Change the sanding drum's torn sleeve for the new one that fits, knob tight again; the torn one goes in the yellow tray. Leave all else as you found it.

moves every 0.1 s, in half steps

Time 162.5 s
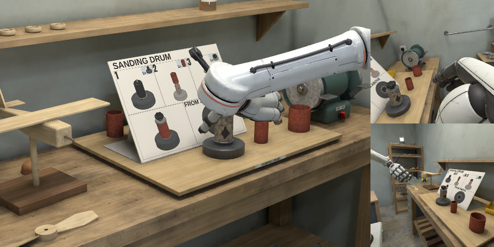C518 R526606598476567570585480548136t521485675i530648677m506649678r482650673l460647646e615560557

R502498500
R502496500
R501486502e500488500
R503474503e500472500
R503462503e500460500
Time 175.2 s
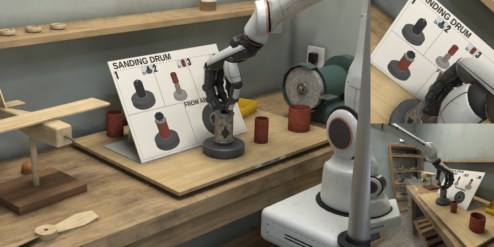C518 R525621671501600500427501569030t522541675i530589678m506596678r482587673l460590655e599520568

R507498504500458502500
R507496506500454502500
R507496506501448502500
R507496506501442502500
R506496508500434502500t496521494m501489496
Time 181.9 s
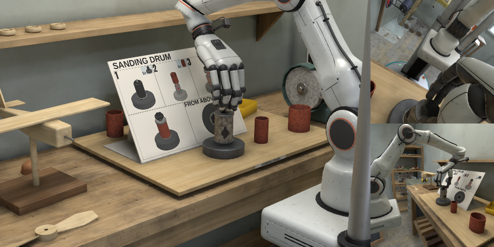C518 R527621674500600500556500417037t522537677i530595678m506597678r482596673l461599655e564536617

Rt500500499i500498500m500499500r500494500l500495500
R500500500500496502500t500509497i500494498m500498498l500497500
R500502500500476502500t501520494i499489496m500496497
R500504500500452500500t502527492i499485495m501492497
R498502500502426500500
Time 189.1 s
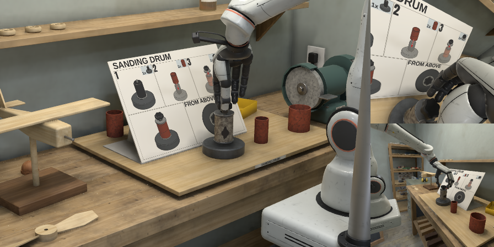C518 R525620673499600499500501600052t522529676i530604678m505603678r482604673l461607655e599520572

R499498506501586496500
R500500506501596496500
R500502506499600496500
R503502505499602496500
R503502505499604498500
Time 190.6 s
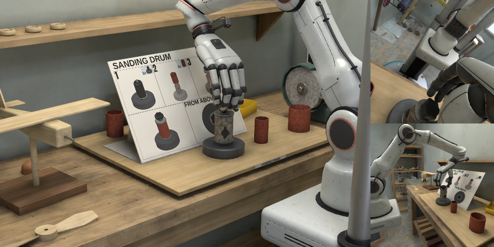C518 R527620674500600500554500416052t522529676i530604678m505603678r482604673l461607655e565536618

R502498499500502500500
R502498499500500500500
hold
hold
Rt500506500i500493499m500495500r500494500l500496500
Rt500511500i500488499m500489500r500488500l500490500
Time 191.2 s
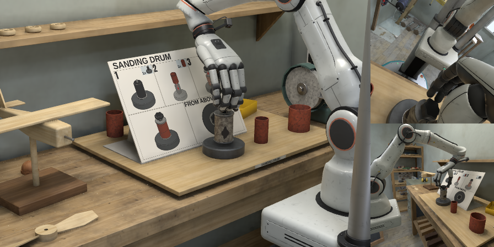C518 R527620674500600500553500415045t522533677i530599678m505600678r482601673l461604655e565536618

Rt500512500i500488500m500489500r500487500l500489500
R502500500t500506500i500495500m500494500r500495500l500494500
R502500500t500504498i500500499m501501499
R502500500500496500500t501514496i499495498m501498498
R502502500500476500500t502524492i499490496m501495497
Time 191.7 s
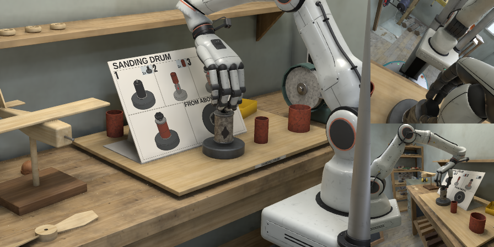C518 R527621674500600500556500417034t522540676i530594678m506597678r482593673l461596655e564536618

R500504500500452500500i499489497m500493498
R500504500502426500500t502523494i500486497m500491498r500497500l500497500
R500502500502406500500
R498502500502398500500t501522494
R498502500500396500500t501523493
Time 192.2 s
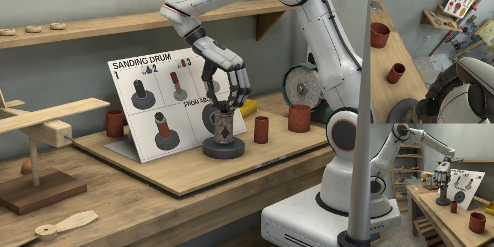C518 R526621675499600499599501483033t522540676i530593678m505596678r482590673l461593655e564532607

R499502498502396500500
R499502498502394500500
R499502496502396500500
R501502496502396500500
R501502496501398502500
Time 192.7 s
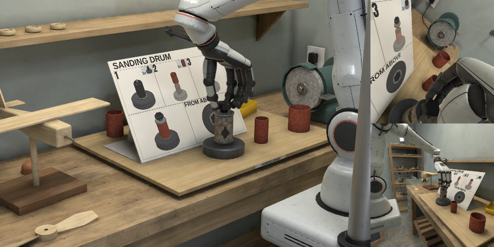C518 R525620674501600499567500574032t522540676i530592678m505595677r482590673l461593655e580522588

R501502494501398502500
R503502495501400504500
R503502495501404504500
R503502495501420504500
R503502495501434504500
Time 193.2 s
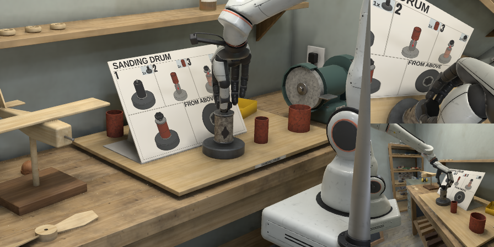C518 R525620673501600500486501599032t522540676i530593678m505595677r482590673l461593655e599520572

R503502497501444504500
R503502497499454504500
R503502497500460502500
R503502497500464502500
R502502499499464504500
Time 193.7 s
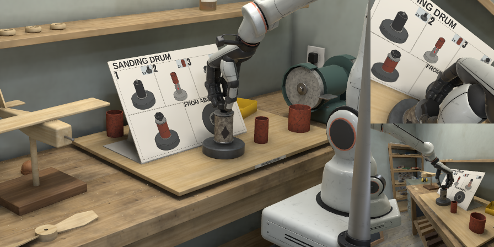C518 R525620672501600501447500585032t522540676i530593678m505595678r482590673l461593655e602521567

R502502499497466503500
R502502499498466501500
R502500499498464501500
R502500499500460502500
R502500499500456502500
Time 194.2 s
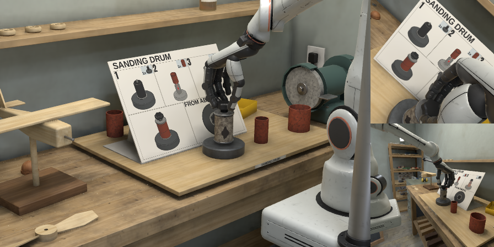C518 R526620672501600501420500560032t522540676i530593678m505595678r482590673l461593655e599520568

R502500499498452501500
R502500500498448501500
R502500500498444501500
R502500500498434501500
R504500501498424501500
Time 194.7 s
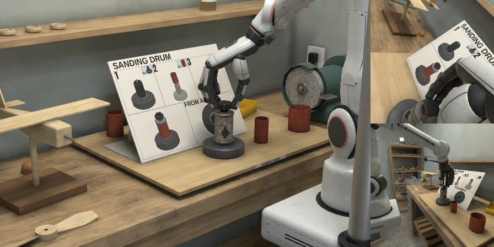C518 R527621672500600502400500507032t522540676i530593678m505595678r482590673l461593655e593520580

R504500501498412501500
R504500501498404500500
R503500503496404499500
R503500503497406497500
R501500502497420497500
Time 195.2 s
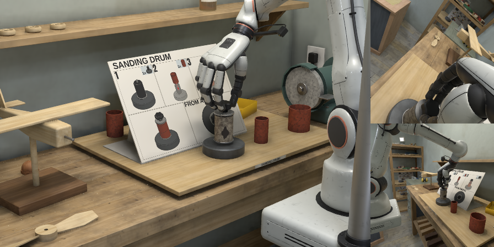C518 R528621672499600502432500427033t522540676i530593678m505595678r482590673l461593655e584525605

R501502502497442497500
R500500500497472497500
R500500500
hold
hold
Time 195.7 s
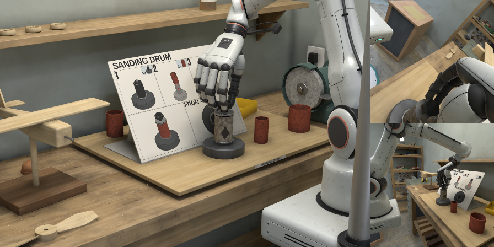C518 R528621673499600500447500415032t523540676i530593678m505595678r482590673l461593655e580529612

Rt500516496i499491497m501494498
R500498498t500505499i500497499m500498499
R500496498t500499500i500501500m500501500r500501500l500501500
R500496498500504500500t500499500i500501500m500501500r500502500l500502500
R500496498500524500500t500499500i500502500m500502500r500503500l500503500
R501496496500546500500t500498500i500502500m500503500r500503500l500503500
R501496494500572500500t500494500i500507500m500506500r500508500l500508500
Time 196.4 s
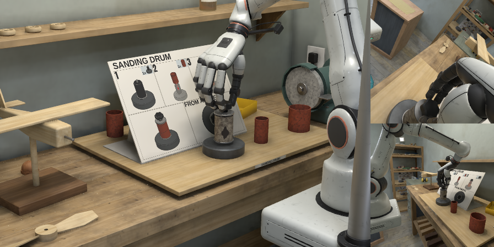C518 R528620673500600500437500423038t523537676i531596678m505598678r482593673l461595655e582527609

R500496494500592500500t499492500i500507500r500511500l500511500
R500496494502598500500t499494500i499505500
R499496496504598501500t499498500
R497496495504590501500
R497498497504580501500
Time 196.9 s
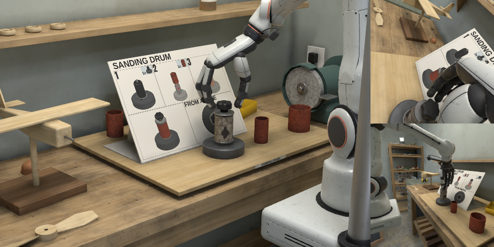C518 R527620672501600498400501506052t522530676i530603678m505603678r482604673l461607655e592520585

R498498500504570501500
R500498500504564501500
R500498498504556501500
R500498498502550500500
R500498500502544499500
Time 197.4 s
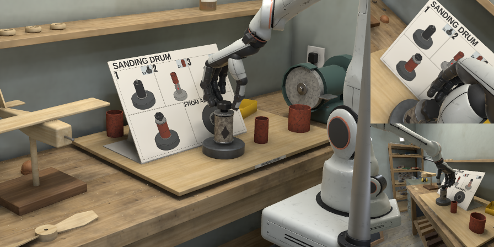C518 R526620672500600499420501561051t521530676i530603678m505603678r482604673l461607655e598520570

R498500500502540499500
R498500500502538499500
R500500500502536499500
R500498502502536499500
R500498502502536499500
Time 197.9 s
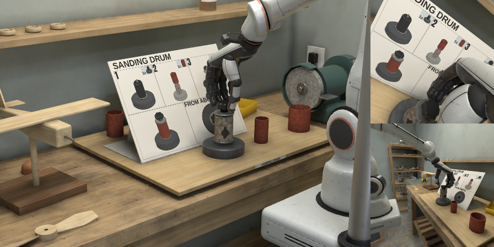C518 R525620672500600499448501585051t521530676i530603678m505603678r482604673l461607655e601521566

R500500502500538498500
R500500502500542498500
R500500502500548498500
R500500502500554498500
R501500504501562496500
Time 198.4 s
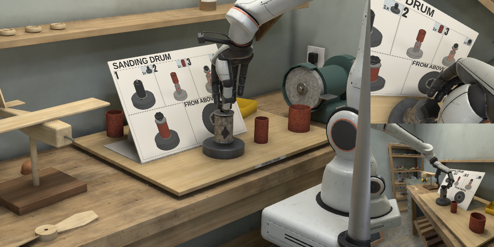C518 R525620672499600499488501599051t521530676i530603678m505603678r482604673l461607655e601520570

R500500506501576496500
R500500506501590496500
R500500506501596496500
R501502504499602496500
R503502505497604497500
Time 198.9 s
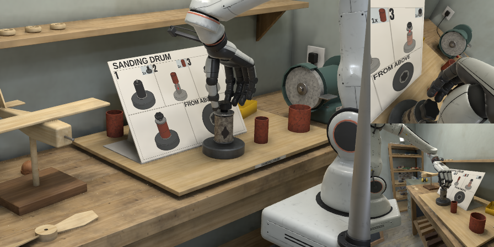C518 R525619674499600501568500574051t521530676i530603678m505603678r482604673l461607655e584521585

R503502503497602497500
R505502503497604497500
R506504501497604497500
R506504501497604497500
R506502500498604500500
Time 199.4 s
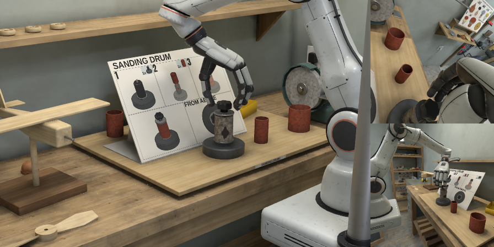C518 R526620675500600501599500483051t521530676i530603678m505603678r482604673l461607655e565530605

R506502500498602500500
R507500498498600500500
R505500497498582501500
R505498497498558501500
R504498499498530501500
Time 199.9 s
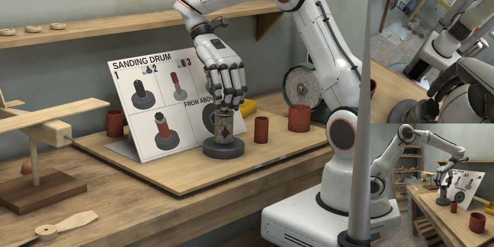C518 R527620674501600500555500417051t521530676i530603678m505603678r482604673l461607655e564536617

hold
hold
Rm500499500r500498500
Rt500506500i500494500m500493500r500493500l500495500
Rt500511501i500489500m500488500r500488500l500489500
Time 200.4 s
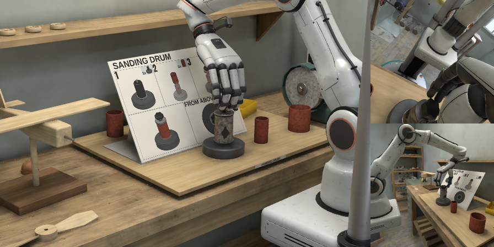C518 R528620674500600500552500415044t521533676i530599678m505599678r482599673l461604655e565536618

Rt500511501i500488500m500488500r500487500l500489500
Rt500509500i500495500m500500499r500494499l500494500
R500500498t500503498i500498499m500498498r500497499l500496500
R500500498500496500500t501513495i500493497m501495497
R500502498500476500500t501517495i500490497m501492498
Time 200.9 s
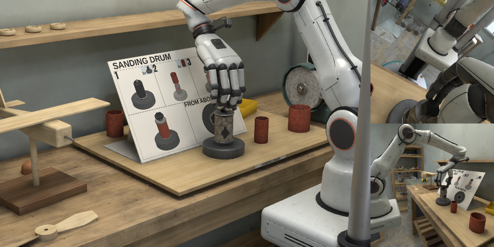C518 R527620674500600499555499417034t522539676i530594678m506595678r482590672l460593656e565536618

R500504500502452500500m500494499
R498504500502426500500t501518496i499490498m500493499l500499500
R498502501502406500500t501521494i499489497m500492498
R498502500500396500500t501523493i499487496
R499502498500396500500t501524493i499486496m501491497
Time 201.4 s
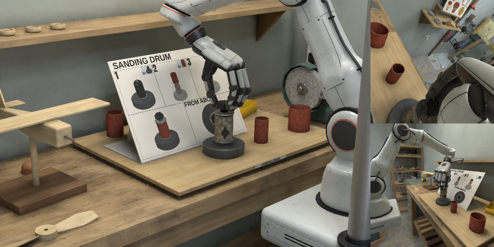C518 R526620675500600499598500482032t522540676i530593677m505595678r482590672l460592656e564532608

R497502497502394500500
R497502495502394500500
R499502496502396500500
R499502496502396500500
R501502494501396502500
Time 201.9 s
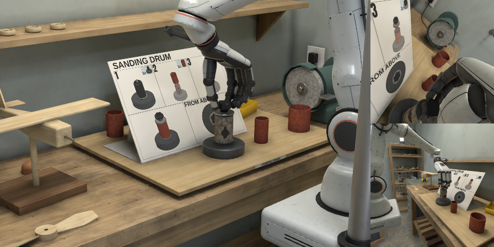C518 R525620674501600499575500566032t522540676i530593677m506595678r482590672l460592656e579522588

R501500494501398502500
R501502494501400502500
R504502493501402504500
R504500493501418504500
R503502495501434504500
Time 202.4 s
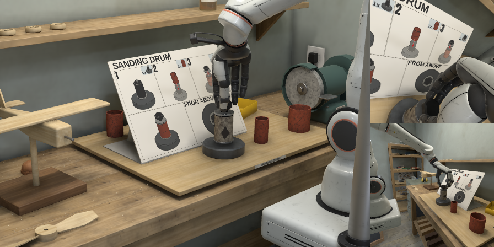C518 R525620673501600500487501599032t523540676i530593677m506595678r482590672l460592656e599520571

R503502495501446504500
R503500497500454502500
R503500497500458502500
R503500497499462504500
R503500497499464504500
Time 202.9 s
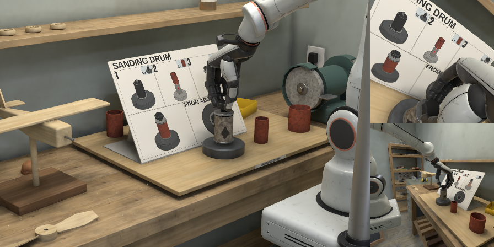C518 R525620672501600500450500587032t522540676i530594678m506595678r482590672l460592656e602521567

R502500499500464502500
R502500499500464502500
R502500499500464502500
R502500499498460501500
R502500499498456501500
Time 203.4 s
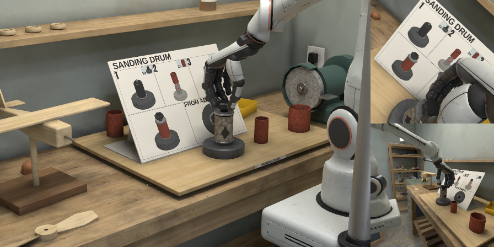C518 R526620672501600500420500560032t522540676i530593678m506595678r482590672l460592656e599520569

R502500499500452502500t500523493
R502498499500448502500
R502498499500442502500
R502500500498434501500
R504498501498424500500
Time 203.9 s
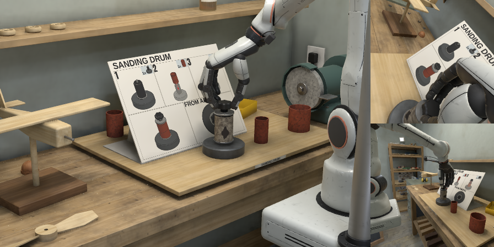C518 R527621671500600501400500507032t521540676i530593677m506595678r482590672l460592656e593520581

R504498501498414500500
R503500503498406500500
R503500503498400500500
R503500503498404500500
R501500504496420499500
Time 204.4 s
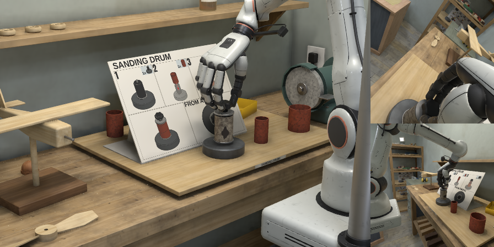C518 R528621672498600502431500427033t522540676i530593678m506595678r482590672l460592656e584525605

R500500502497442497500
R500500502497470495500
hold
hold
R500500498500500500500i499487497
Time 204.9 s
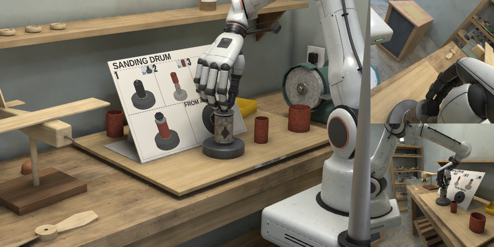C518 R528621672500600500447500415032t522540676i530593678m506595678r482590672l460592656e580529612

R500498498t500511498i500494499m500496499
Rt500499500i500500499m500501500
R500496498i500501500r500501500l500501500
R500496498500504498500t500499500i500502500m500502500r500502500l500502500
R500496498500524498500t499499500i500502500m500502500r500503500l500503500
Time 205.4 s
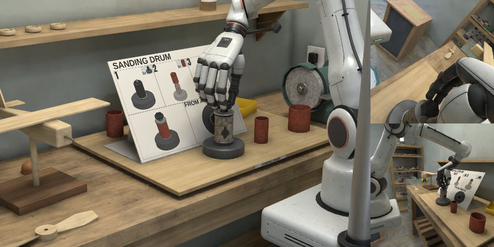C518 R527620672500600500444500417038t523537676i530595678m506597678r482591672l460594656e580529612

R500496498500546498500t499498500i500503500m500504500r500504500l500504500
R501496494500572500500t499493500i500507500m500506500r500512500l500511500
R501498494502592500500t499492500l500512500
R500498494502598500500t500495500
R499496496502594500500t500499500
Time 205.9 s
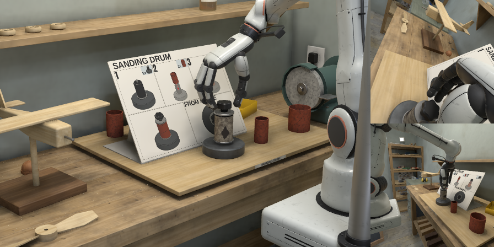C518 R527620672501600498402501479052t521529676i530602678m506603678r482603672l460607656e588522595

R499496496504586501500i500501500l501500499
R499498498504582501500
R500498498504572501500
R500498500504564499500
R500498498504556499500
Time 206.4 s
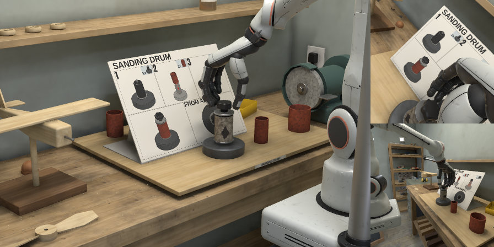C518 R526620671500600499412501548052t521530676i530603678m506603678r482603672l461607655e596520574

R500500498502550499500
R500500500502546499500
R498498501502542499500
R498498501504538499500
R500498502502536499500
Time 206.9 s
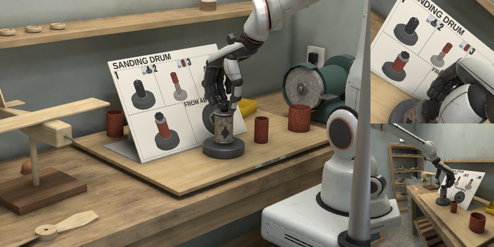C518 R525620672500600499439501579052t521530676i530603678m506603678r482603672l461607655e600521567

R500498500502536499500
R500498502502536499500
R500498502502538499500
R500500502502540499500
R499500504500544498500
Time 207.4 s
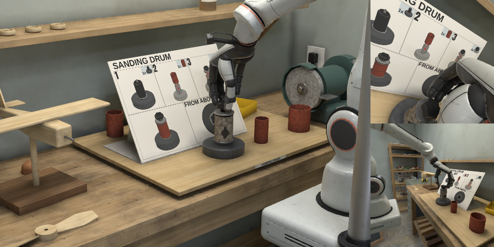C518 R525620672499600499472500596052t521530676i530603678m506603678r482603672l461607655e602521567

R499498504500550498500
R499498504501558496500
R501500504501572496500
R500500506501586496500
R498500508501594496500
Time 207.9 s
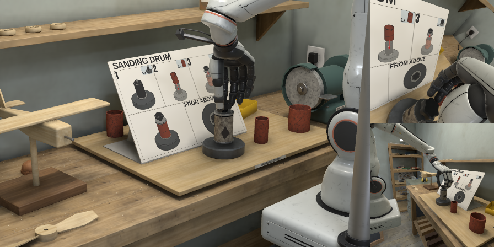C518 R525619673499600500531501595052t521530676i530603678m506603678r482603672l461607655e594520577

R499500506501600496500
R503502505499604496500
R503502505499604498500
R503502505499602498500
R505502503497602497500
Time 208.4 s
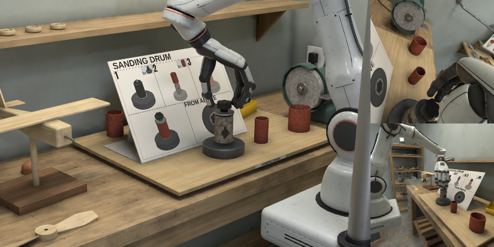C518 R526619674500600501598500518052t521530676i530603678m506603678r482603672l461607655e571525596

R505502503496604499500
R506502501498606500500
R508500500499604498500
R508500500498600500500
R506500500498586500500
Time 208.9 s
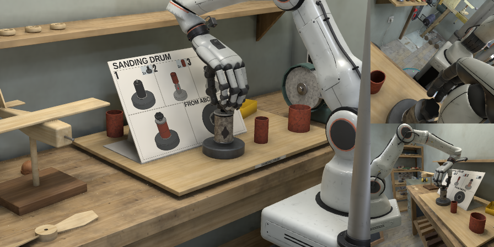C518 R527620674500600500570500428052t521530676i530603678m506603678r482603672l461607655e563535614

R506498500498568500500
R504498499500540502500
R504498499500514502500
hold
hold
Rt500502500i500499500m500498499r500499500l500498500
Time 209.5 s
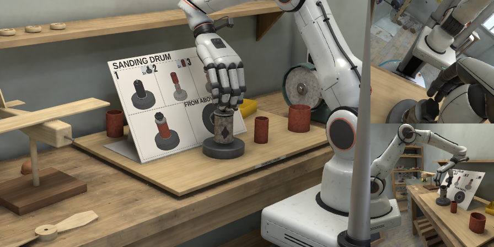C518 R527620674500600500550500413052t521530676i530603678m506603678r482603672l461606655e565536618

Rt500507500i500493500m500492499r500493500l500492500
Rt500512500i500489500m500488500r500489500l500487500
Rt500511500i500489500m500489500r500489500l500488500
Rt500499500i500501500m500501500r500496500l500497500
R502500500500494500500t501508497i499498498m500500498
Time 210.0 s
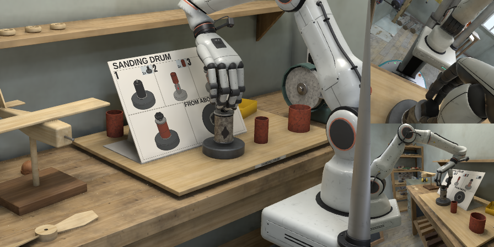C518 R527620674500600500551500414037t521537677i530596678m505596678r482592672l461594655e565536618

R502502500500474500500t502519494i499492497m500497497
R500502500502452500500t502524493i499488497m501493498
R498500500502426500500t501519495i500491498m501494498
R498498500502404500500t500520494i500490497m501493498
R499498498500396500500
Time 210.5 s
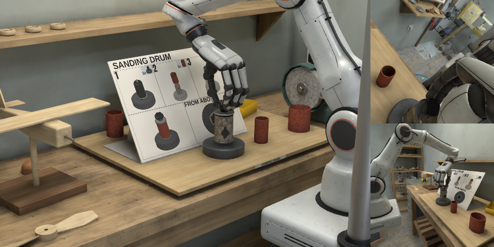C518 R526620675499600500592500461033t523540675i530594677m506596677r482593672l461595655e563534611

R499498498502394500500t500523494i499488497m500491498r500498500l500498500
R499498498502396500500
R499496496502394500500
R499498496502396500500
R501498496502396500500
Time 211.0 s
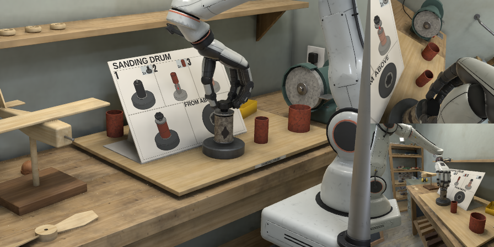C518 R525620674500600499587500549032t523540676i530593677m505595677r482591672l461594655e575524592

R501496494501396502500
R501496494501396502500
R503496495503398503500
R503496495503402505500
R505496495501418504500
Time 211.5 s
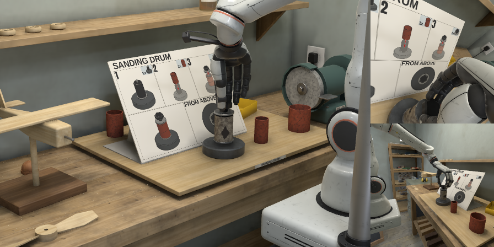C518 R525620673501600499500501600032t523541676i530593677m505595678r482591672l461594655e597520574

R505496495501434504500t499523493
R503496497501446504500
R505496497501454504500
R504496499501458502500
R502496499500462502500
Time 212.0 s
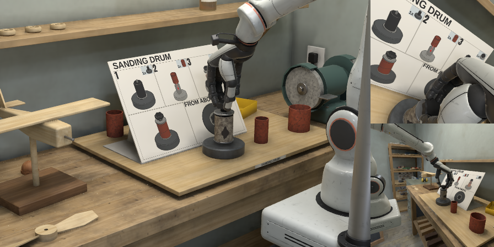C518 R525620672501600500454500589032t522541676i530593677m505596678r482591672l461594655e602521567

R502496499500464502500
R504496499499464504500
R504494501499464504500
R502494500500464502500
R502494500500462502500
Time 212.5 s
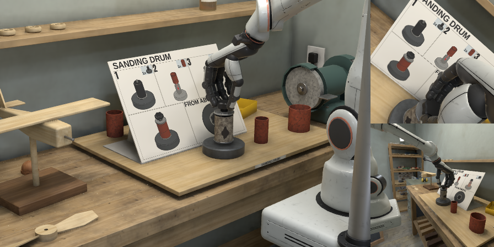C518 R526620671501600501426500567032t521541676i530593677m505596678r482591672l461594655e600520567

R502494500500458502500
R502494500500452502500
R502494500500448502500
R502492500498444501500
R501492502498434501500
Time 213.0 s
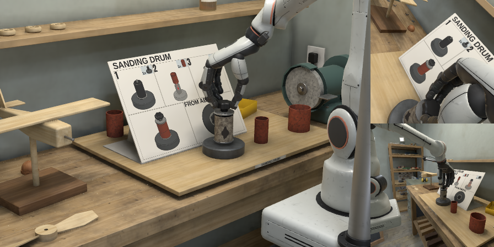C518 R527620671501600501403500523032t521541676i530593677m505596678r482591672l461594655e595520576

R503492503498424501500
R503492503498418501500
R501492502498412501500
R501492504498404500500
R501494504498402500500
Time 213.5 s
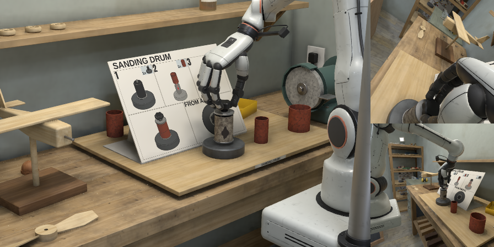C518 R528620672499600502419501442032t522541676i530593677m505596678r482591672l461594655e587523599

R499494504496414499500
R499492504497434497500t498523493m501490497
R498490501497460497500
R500492498497486497500
R500492498
